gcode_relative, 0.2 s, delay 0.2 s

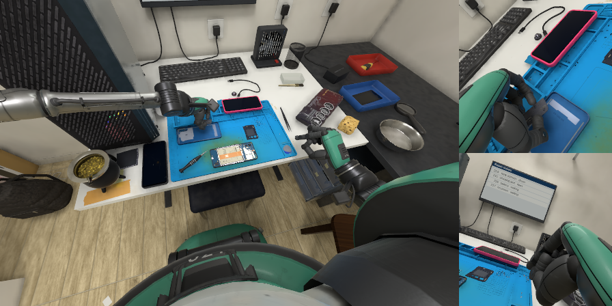R 363 -315 102, 75 33 -57, 63 -8 77, 0, tips 21 44 81, 18 47 124, 6 44 74, -10 40 66, -22 39 59. L 545 -49 35, -3 -14 -99, -90 44 -3, 8, tips 18 -31 106, 18 -63 108, 6 -45 66, -10 -42 59, -22 -41 53. Camera 146 -19 477, 49 -16 -86, -25 -97 4

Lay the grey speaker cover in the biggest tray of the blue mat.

T2 G91 G1 X20.2 Y1.0 Z-3.9 A-0.3 B0.8 C7.9 S0.0
